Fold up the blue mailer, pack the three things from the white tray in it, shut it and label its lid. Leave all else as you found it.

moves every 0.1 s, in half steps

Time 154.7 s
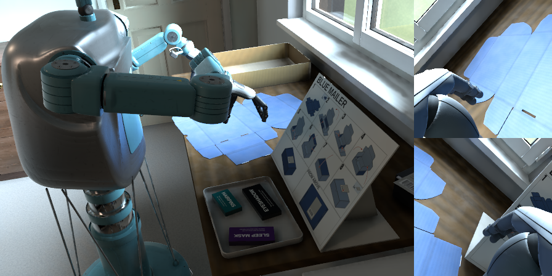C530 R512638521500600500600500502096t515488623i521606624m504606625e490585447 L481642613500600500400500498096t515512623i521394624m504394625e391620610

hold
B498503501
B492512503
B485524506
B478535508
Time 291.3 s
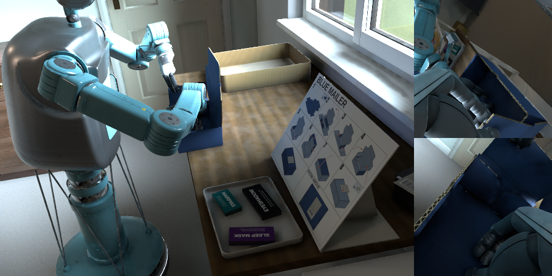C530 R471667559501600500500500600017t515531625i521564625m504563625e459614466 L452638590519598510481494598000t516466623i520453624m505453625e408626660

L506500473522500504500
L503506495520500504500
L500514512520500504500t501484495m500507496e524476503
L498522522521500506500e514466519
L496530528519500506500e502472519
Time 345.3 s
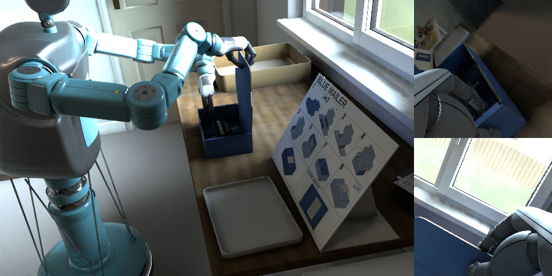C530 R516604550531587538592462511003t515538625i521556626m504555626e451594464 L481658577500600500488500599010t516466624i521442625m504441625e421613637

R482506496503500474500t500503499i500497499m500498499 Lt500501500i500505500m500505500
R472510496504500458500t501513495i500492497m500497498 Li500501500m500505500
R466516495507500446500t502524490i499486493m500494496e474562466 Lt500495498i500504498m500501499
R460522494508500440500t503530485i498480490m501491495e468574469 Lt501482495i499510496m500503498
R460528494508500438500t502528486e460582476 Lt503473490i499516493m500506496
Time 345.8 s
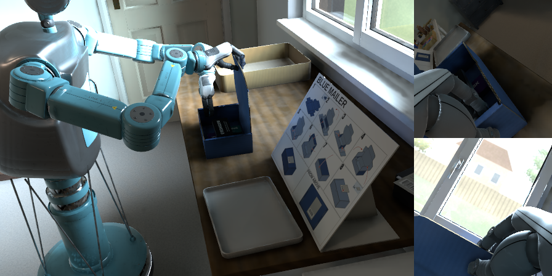C530 R510605549562567542570430508000t516541624i523556625m504553625e446606456 L481658577500600500488500599006t515465624i521445625m504444625e421613637

R462540496506500438500t502527487e454588485 Lt503472488i499519492m500508496
R464550499506500440500t500526487e450586494
R471562500504498448500e453576501 L502502500i500519491m501508496
R484570501502498458500e462558509 Li503520491
R495564503502500472500
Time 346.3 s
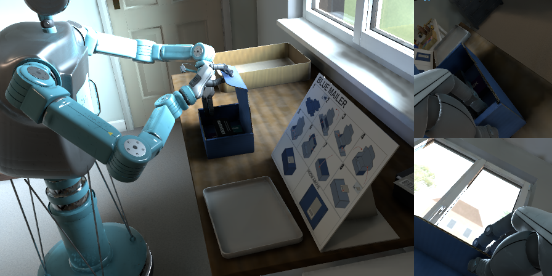C530 R502614548585526545528404503000t517542624i527554625m505555626e435626455 L482658577500600500488500599004t515463624i522445626m505444625e421613637

R502548502501500484500m500488494
R504532503
hold
hold
R504520503497498505500
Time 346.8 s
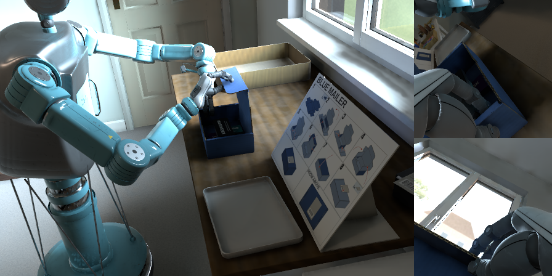C530 R502618548588517545518402501000t517542624i526553624m506557626e433628457 L482658577500600500487500599004t516464624i525445626m505444624e421613637

hold
Rt503526488m499485493
Rt502520492i494486494m499489495
R501524504496500507500t501507498i497496499m500496499
R503530507496500509500t501500500i501500500m501500500
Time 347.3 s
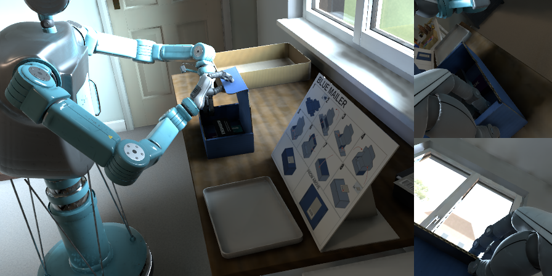C530 R502619548588517545519402501000t516541624i526554625m505559626e433629457 L482658577500600500487500599004t516464624i525445626m505444624e421613637

R507534507495498513500t501499499i501500499m501500499
R510534510497498516500t500498500i501500499m500498499
R514532509496500518500t500499500i500500499m500497498
R517530508496500518500t500495500i499503499m499497497
R516526503497498516500t500488500i497511500m499499496 Lt503473488
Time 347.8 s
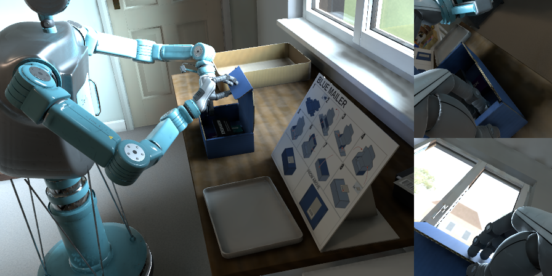C530 R504625549585527545528404503013t516536625i527558625m507571629e433629458 L482658577500600500487500599004t517464624i525445625m505445624e421613637

R512520500497500514500t500487499i496511500m498498495
R498504498499500514500t499493500i495507501m498497496
R484486497499500516500m498495497
R473468494498500520500m498495498e506482479
R462456494498500522500e510476480
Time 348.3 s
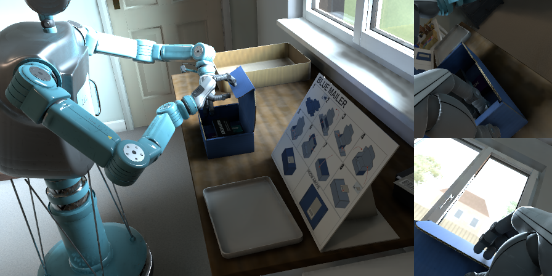C530 R502623549581539545541409505029t515525625i522568626m504570624e433628455 L482658577500600500487500599004t517464624i525445625m505445624e421613637

R454454495496500518500m499496500e510478482
R450458494497500516500 Li495520490m500507497
R460466496498500512500
R470476498498500508500m500499501
R484488499m501501501
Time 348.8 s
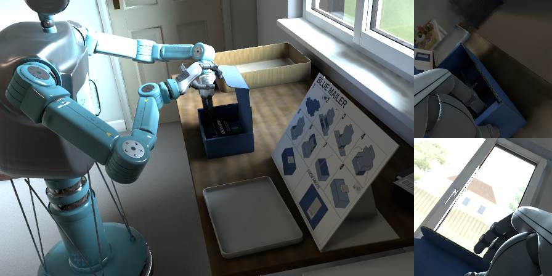C530 R490614548575550544552415507027t515525625i522568626m503566624e435624452 L481658577500600500488500599004t516463624i520445625m505445625e421613637

Rm501501501 Lt504473488i500519491
Rm501501501
hold
hold
hold
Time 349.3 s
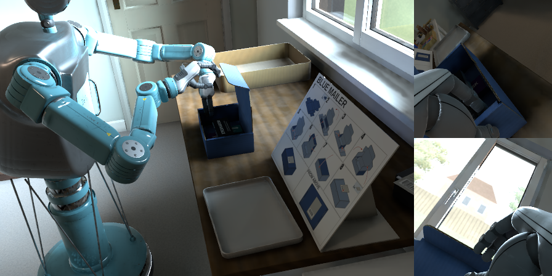C530 R490613547575550544553415507028t515525625i522568626m504568625e435624452 L481658577500600500488500599004t516463624i520445625m505444625e421613637

R504502489503500505500t500498500i499502500m500503500 Lt502486495i500510496m500504498
R508504473508498510500 Lt499500500i500501500m500501500
R511504457513498515500m500502500 Lt500501500i500499500m500499500
R513504447514496519500e485480444 L500500500t500501500i499499500m500498500
R514506442516496522500e482474439 L502486500t500501500i499498500m500497500
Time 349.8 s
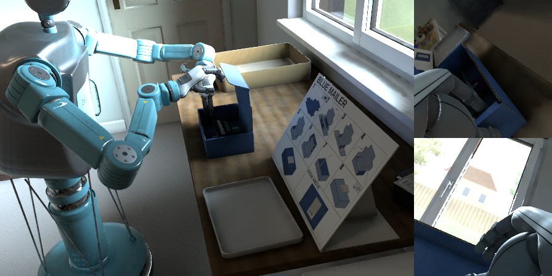C530 R492614538567554550562422501032t515524625i521570626m504570625e432622444 L481658577500600500488500599008t516466624i520443626m504442625e421613637

R514506442516496522500 L502468500500498500500t500502500i500497500m500497500
R514506442516496522500 L502448502498496502500t500508499i500490499m500492500
R514506442516496522500 L500440508493492503500t500511499i501488499m500489500
R514506442516496522500 L505446524484478509500t500508500i501490500
R514508442514496521500 L507458538474464515500
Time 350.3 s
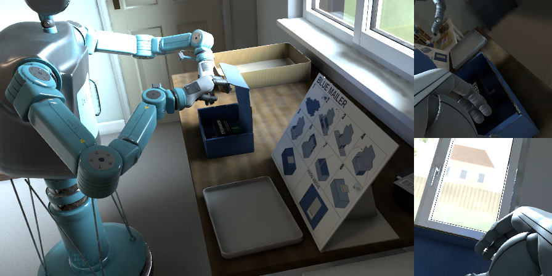C530 R495616523554558561577437493032t515524625i521570626m504570625e425615429 L482645580496600491476507597031t516476624i521430625m504431625e420610640

R514508442514496521500e471462451 L508466549469454520500i500499500
R514506442516496522500e471460453 L508470553465450521500
R515506444516496522500e471462460 L507472555465450521500
R519508449516496522500 L508474553465450520500
R524510460516496522500 L510474549465450520500e452502537
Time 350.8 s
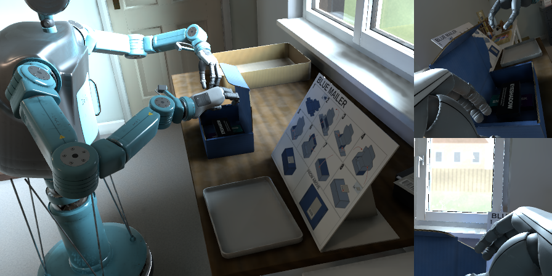C530 R499618509539558571588455488032t515524625i521570626m504570625e418606418 L484637593489590457433525570032t515477624i521430625m504430625e409611651

R532514472516496522500 L513478546465450521500e454502534
R538516481514496521500 L525482536463450521500e465504521
R539516488514496521500 L536488524463450521500
R539516490516496522500 L541490519465450521500
R539516488516496522500 L542490517467450520500
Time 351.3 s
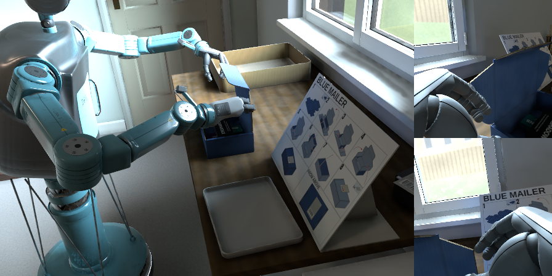C530 R508622505525553581596475487032t515524625i521570626m504570625e421601418 L493631599501569428406525523032t515477624i521430625m504430625e401612656

R541516488516496522500 L542488517465448520500
R539516490516496522500 L540490516465450520500
R534516493514496519500 L536492513470456518500
R532514494513498517500 L533492511472460517500
R528512491509498514500 L529494510474464515500
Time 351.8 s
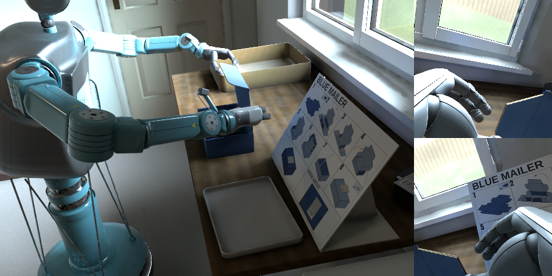C530 R517626503513545588599494488032t515524625i521570626m504570625e430588422 L503628603524549416403508478032t515477624i521430625m504430625e399612657

R527510489508498512500 L525494509479468514500
R521508488506500511500 L519494506483476511500
R509508494 L510496502491486504500
hold
hold
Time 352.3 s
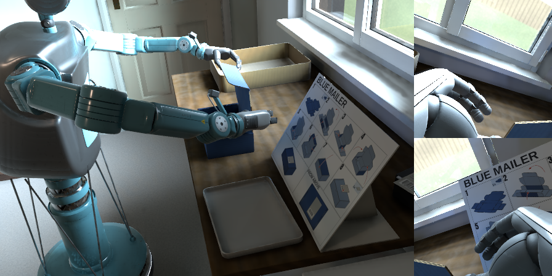C530 R520627501510542590599500489032t515524625i521570626m504570625e436577428 L507627604533542416407500463032t515477624i521430625m504430625e399610658

R497500514t500503500i500498500m500498500 L502502488t500499500e506496499
R498500528t500506500i500494500m500495500 L503502474t500495500i500504500m500504500
R497502544500498500500t500506500m500495500 L507498456
R495502554t500506500i500494500m500494500 L507500446t500496500i500504500m500504500
R496500550t500505500i500494500m500494500 L506500452t500496500i500504500m500504500
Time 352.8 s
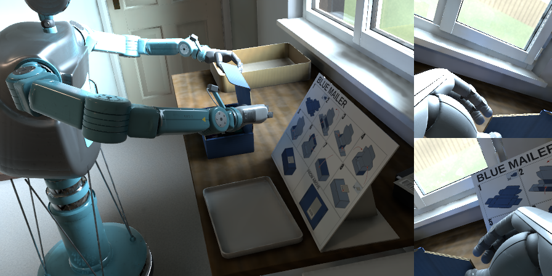C530 R520627510509542590599500490020t515530625i521564626m504565626e437583429 L508627595533542416407500463023t516472624i521434625m504434625e402612655

R497500534t500499500i500494500m500494500 L505500466500498500500i500504500m500504500
R498500518i500494500m500494500 L504500482t499496500i500504500m500504500
R498502508i500494500m500494500 L500500492t499496500i500504500m500504500
R495500505500504500500i500494500m500494500e489538496 L496500499500494502500t500496500i500504500m500504500
R491500502500512500500i500493500m500494500e477566491 L492500498500488502500t500496500i500504500m500504500
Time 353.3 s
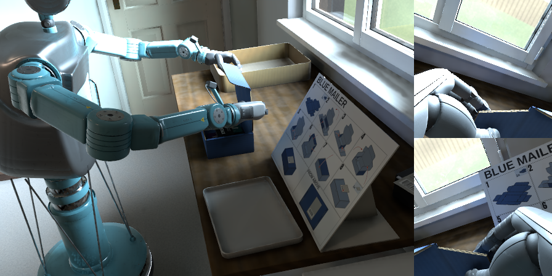C530 R519627516510542590599500489011t515529625i521555626m504555626e436592430 L509627591535542417408500461011t515466624i521440625m504440625e404615653

R490502498500518500500t501505499i500497499m500499499e471580492 L491502496500482500500t500496500i500505500m500504500
R486500499500528500500t501514497i500493497m500497498e467588501 L486502491500472500500t500496500i500505500m499500500
R481500502500540500500t500506500i500499500m500498500e467588512 L482502490500462500500t500496500i500505500m500499500
R477496503500546498500t500501501i500502501 L478498489500456498500t500496500i500505500
R476496507500548498500t501505498i500496498m500497498 L477500485500454498500t500496500i500501500
